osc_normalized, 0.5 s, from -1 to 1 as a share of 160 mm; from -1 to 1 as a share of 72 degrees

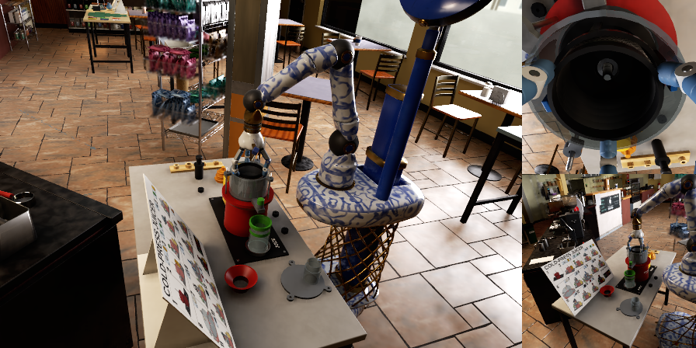R 436 -1 254, -1 0 -100, 76 -65 -1, 95, tips 0 -58 147, 46 26 147, -48 27 147. Base. Camera 834 1052 878, -34 -80 -50, -94 34 9

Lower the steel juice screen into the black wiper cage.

[0.002, 0.001, -0.061, 0.000, 0.000, 0.000, -0.12, 0.000, 0.000, 0.000, 0.000, 0.000, 0.000, 0.000, 0.000, 0.000, 0.000, 0.000, 0.000]
